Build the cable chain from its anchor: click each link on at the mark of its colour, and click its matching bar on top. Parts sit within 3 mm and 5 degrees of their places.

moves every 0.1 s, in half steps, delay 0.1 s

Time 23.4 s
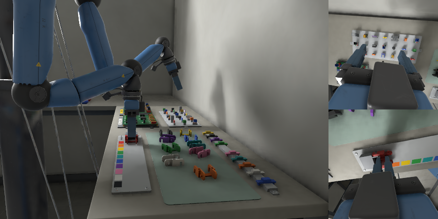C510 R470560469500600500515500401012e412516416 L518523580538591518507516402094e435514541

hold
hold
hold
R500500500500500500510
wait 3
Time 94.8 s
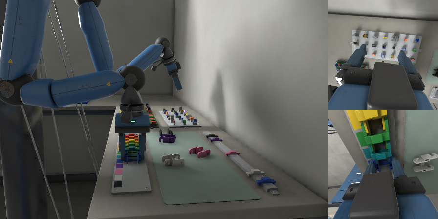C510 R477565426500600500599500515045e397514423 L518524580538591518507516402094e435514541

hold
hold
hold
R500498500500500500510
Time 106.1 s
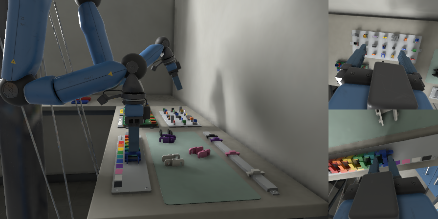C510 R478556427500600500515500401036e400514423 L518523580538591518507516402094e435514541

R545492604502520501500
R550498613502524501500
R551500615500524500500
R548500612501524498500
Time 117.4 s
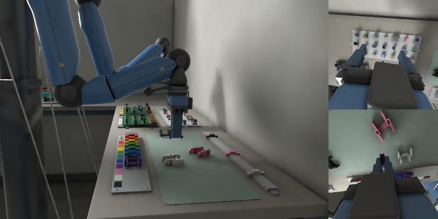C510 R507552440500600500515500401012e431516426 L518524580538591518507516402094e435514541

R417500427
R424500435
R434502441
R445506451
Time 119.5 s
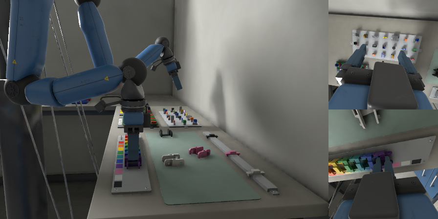C510 R479560415500600500515500401012e401514427 L517523580538591518507516402094e435514541

R500510500
R500496500
R500494500
hold
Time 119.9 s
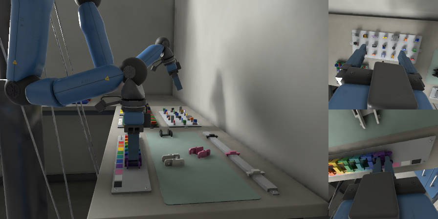C510 R479560415500600500516500401012e401515427 L518524580538591518507516402094e435514541

hold
hold
hold
R500498500500500500510
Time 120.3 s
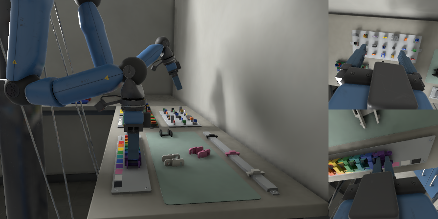C510 R478559415500600499516499401012e401515427 L518523580538591518507516402094e435514541

hold
hold
hold
hold
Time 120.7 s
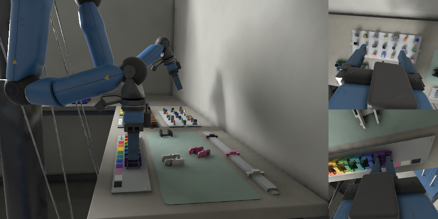C510 R479559415500600499516499401022e401514427 L518523580538591518507516402094e435514541

hold
R502492501
R505480502
R526476514500494500537
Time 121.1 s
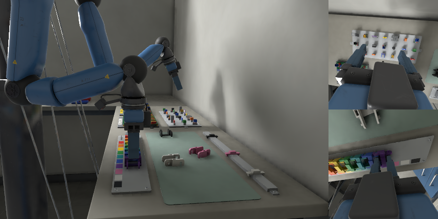C510 R479558416500600499516499401022e401515427 L518524580538591518507516402094e435514541

R558480531500484500500
R583486544502476501500
R599494554502472501500
R606498557500470500500
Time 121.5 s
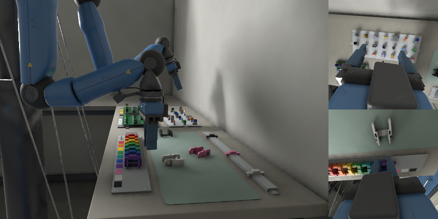C510 R493554423500600500529500404027e413516424 L518523580538591518507516402094e435514541

R606500557501468498500
R598500556501468498500
R588500549501472498500
R572506539500478500500
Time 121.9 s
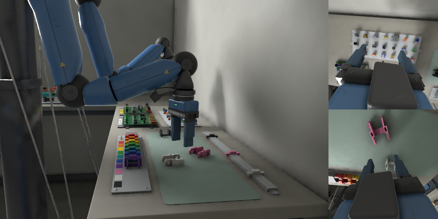C510 R515554435500600499551500414059e436515426 L518524580538591518507516402094e435514541

R557514530500486500500
R537518519501494498500
R516518507
R504514502
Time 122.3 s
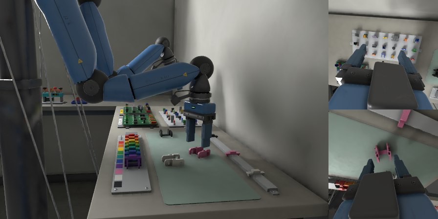C510 R527558441500600499558500419059e448512429 L518524580538591518507516402094e435514541

hold
hold
R500500500
hold
R500508500
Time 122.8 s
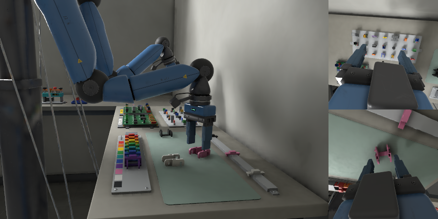C510 R527559441500600500558500418059e448512429 L518523580538591518507516402094e435514541

R500524500500498500500
R501532498
R501528498
R500518500500500500460
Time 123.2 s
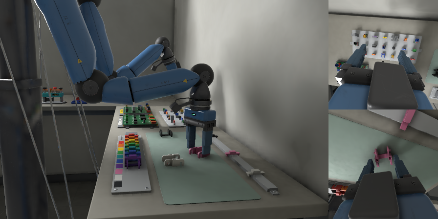C510 R527563441500600500559500419059e448512428 L518524580538591518507516402094e435514541

R500508500500500500460
R500502500500500500460
hold
R498498499500500500460
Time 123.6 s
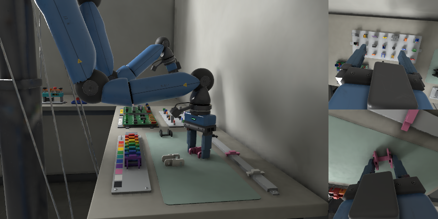C510 R527566441500600500559500419046e448512428 L518524580538591518507516402094e435514541

R498498499500500500490
R500492500500500500490
R500478500500500500490
R495458496500510500500
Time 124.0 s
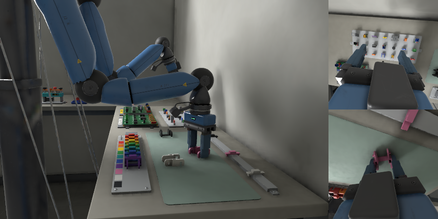C510 R527565441500600500559500419045e448512428 L518524580538591518507516402094e435514541

R482440487500528500500
R468444479500546500500
R455466468502564501500
R447486463502574501500
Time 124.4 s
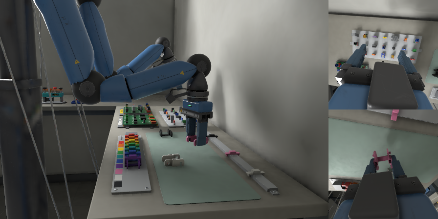C510 R523554438501600500541499409045e446513428 L518524580538591518507516402094e435514541

R445496462500576500500
R445498462499574502500
R445498462499574502500
R445500462500576500500
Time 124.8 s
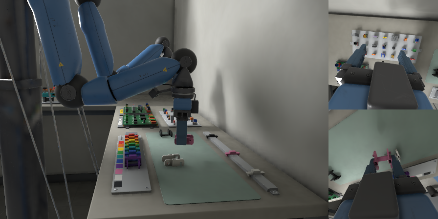C510 R510552429500600500478500402045e431516424 L518523580538591518507516402094e435514541

R445500462500576500500
R445498462499574502500
R445498462499574502500
R447500463500574500500
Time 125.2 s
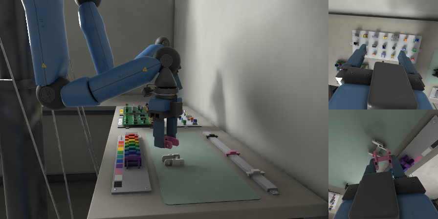C510 R499552422500600500433500425045e422517424 L518524580538591518507516402094e435514541

R450500466500568500500
R451500467500560500500
R453502468500550500500
R458508472499534502500
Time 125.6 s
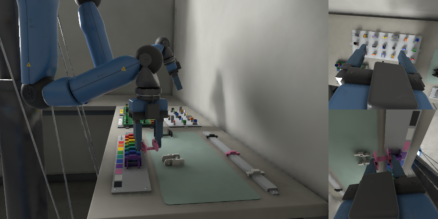C510 R487552414500600501405501469045e412516425 L518524580538591518507516402094e435514541

R466518478497516501500
R479522484
R489520491500500500500
R496512498
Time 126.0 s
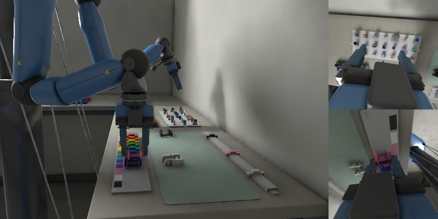C510 R480555409500600500401500485045e405515428 L518523580538591518507516402094e435514541

hold
hold
R500500500
hold
R500504500
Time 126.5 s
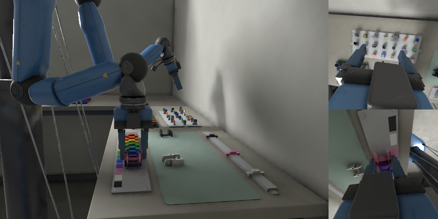C510 R479557408500600500401500485045e404515428 L518524580538591518507516402094e435514541

R500512500
R500520500
R500524500
R500524500
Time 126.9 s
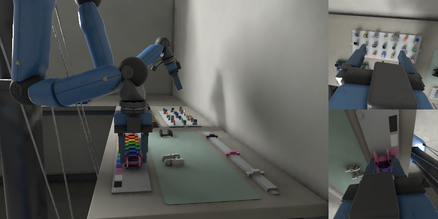C510 R479561408500600500401500484045e403515428 L518524580538591518507516402094e435514541

R500522500
R500522500
R500524500
R500526500
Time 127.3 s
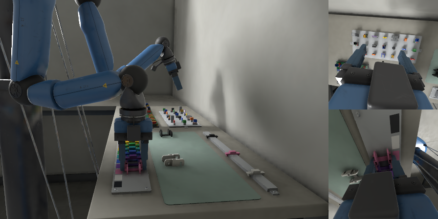C510 R479565408500600500401500484045e403515428 L518523580538591518507516402094e435514541

R500530500
R500522500
R500506500
R500496500
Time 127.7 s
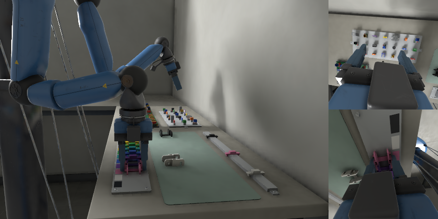C510 R479565408500600500401500485045e403515428 L517524581538591518507516402094e435514541

hold
hold
hold
hold
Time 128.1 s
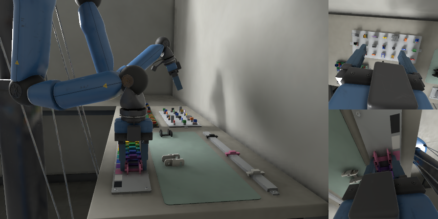C510 R479565408500600500401500484045e403515429 L518524580538591518507516402094e435514541

hold
R500498500502500501510
hold
hold
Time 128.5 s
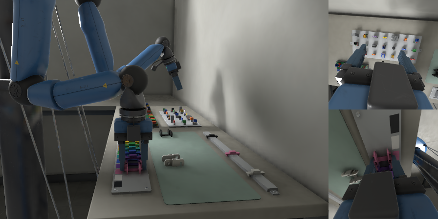C510 R479565408500600500401500485046e403515429 L518524580538591518507516402094e435514541

hold
R500496500
R500484500
R507468503500498500471
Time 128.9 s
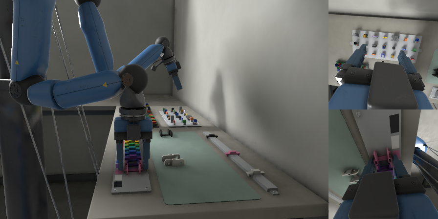C510 R479564408500600500401500485055e403515429 L518523580538591518507516402094e435514541

R529454513500488500500
R556454526500474500500
R586472539500452500500
R607490549500432500500
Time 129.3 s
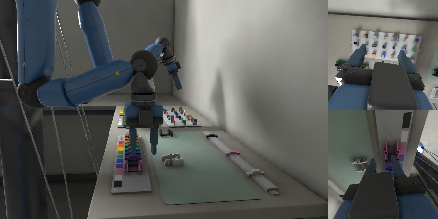C510 R491554414500600500407500464030e415516425 L518523580538591518507516402094e435514541

R615498552500424500500
R615500550500424500500
R615500552500424500500
R615498552503424499500
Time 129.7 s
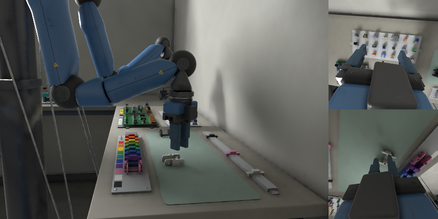C510 R514554423500600499436499423026e433516424 L518524580538591518507516402094e435514541

R613498551503424499500
R611500551501426498500
R603502545501432498500
R590504539501442498500
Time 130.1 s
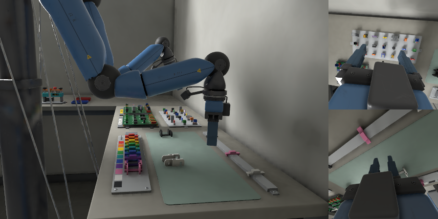C510 R539554435500600500488500401026e458509427 L518523580538591518507516402094e435514541

R572512531501460498500
R550520521501478498500
R526522510501490498500
R509520504
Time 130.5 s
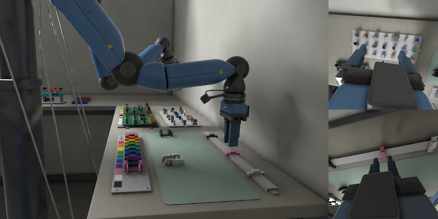C510 R553557441500600500515500401026e473499431 L518524580538591518507516402094e435514541

hold
hold
R501502498
R501512498
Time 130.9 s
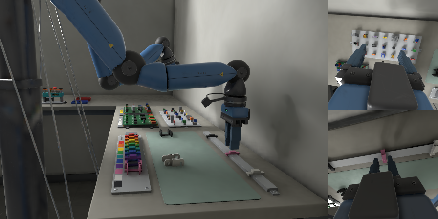C510 R553559441500600500515500401026e474499431 L518524580538591518507516402094e435514541

R501522498
R501522498
R501516498498500499473
R501508498
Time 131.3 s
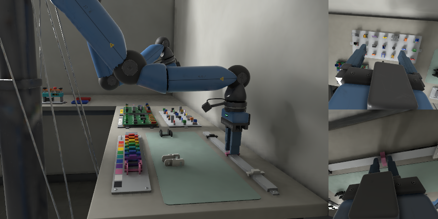C510 R554563441500600500515500401026e474498431 L518524580538591518507516402094e435514541

R500502500500500500500
R500500500
hold
hold
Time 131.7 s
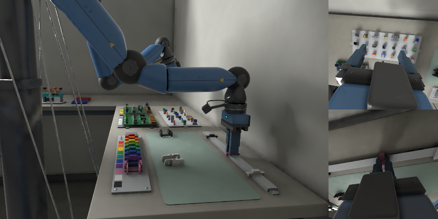C510 R554564441500600500515500401012e475498431 L518524580538591518507516402094e435514541

R500498500
R500486500
R496470498
R478452490
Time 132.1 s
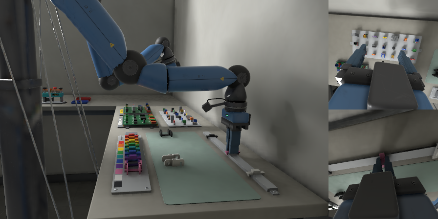C510 R554562441500600500515500401012e475498431 L518524580538591518507516402094e435514541

R456444480
R426460464
R401482453
R390496448
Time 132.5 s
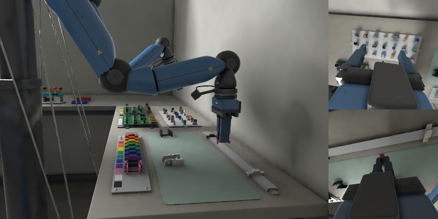C510 R542553435501600500515500401012e465505429 L518524580538591518507516402094e435514541

R388500447
R389500449
R389500449
R390500448
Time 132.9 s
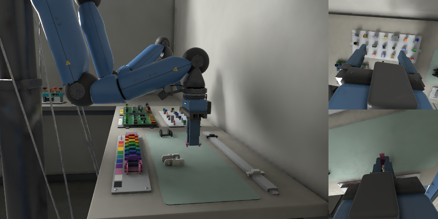C510 R514552423501600500515500401012e437515424 L518524580538591518507516402094e435514541

R392500448
R397500451
R406500455
R418502463
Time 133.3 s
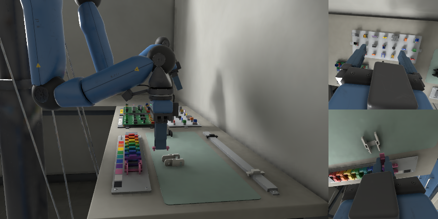C510 R495552413501600500515500401012e421517424 L518523580538591518507516402094e435514541

R433506469
R450514475
R465520484
R482520492
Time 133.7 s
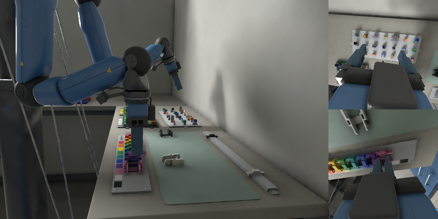C510 R481554407500600500515500401012e407516427 L518524580538591518507516402094e435514541

R493516497
hold
R500502500
hold
